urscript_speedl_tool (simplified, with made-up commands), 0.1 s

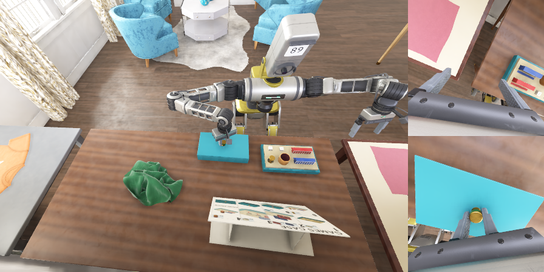R 58 820 526, 0 100 0, -92 0 -40, 27. L 687 703 481, 2 98 -21, -99 -1 -12, 109. Base. Camera 1674, -5 82 57, 100 6 0

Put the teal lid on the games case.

right: speedl(in_tool([-0.001, 0.000, -0.034, 0.00, 0.00, 0.00]), a=5)
right: rq_move(208)
left: speedl(in_tool([0.000, 0.000, 0.000, 0.00, 0.00, 0.00]), a=5)
left: rq_move(3)
set_base([0.000, 0.000, 0.00])
